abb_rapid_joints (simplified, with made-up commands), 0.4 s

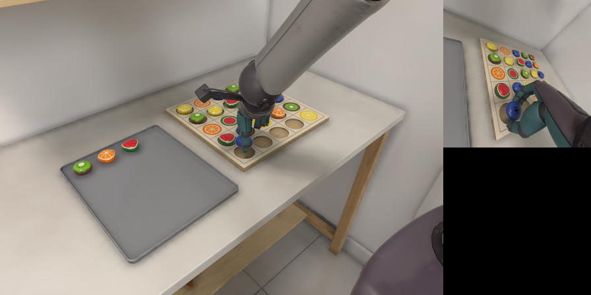R joints -37 32 -23 114 -54 21 103, 528 60 803, 1 0 -100, 82 -57 1, 38, tips 15 18 124, 24 71 125, 6 71 125, -10 43 56, -22 42 51. Torso joints 573. Camera 53 424 1256, 66 -41 -62, -53 -85 0
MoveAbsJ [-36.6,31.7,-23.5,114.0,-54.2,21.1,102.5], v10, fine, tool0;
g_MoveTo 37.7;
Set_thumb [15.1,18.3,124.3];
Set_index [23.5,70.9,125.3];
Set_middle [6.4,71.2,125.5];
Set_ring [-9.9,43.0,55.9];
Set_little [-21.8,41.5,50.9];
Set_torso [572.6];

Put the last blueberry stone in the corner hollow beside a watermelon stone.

MoveAbsJ [-38.7,35.2,-26.2,114.6,-56.4,17.9,106.8], v50, fine, tool0;
g_MoveTo 22.9;
Set_thumb [15.9,30.6,122.4];
Set_index [22.8,65.2,124.3];
Set_middle [6.3,65.7,123.3];
Set_ring [-10.0,43.3,55.8];
Set_little [-21.1,40.7,51.6];
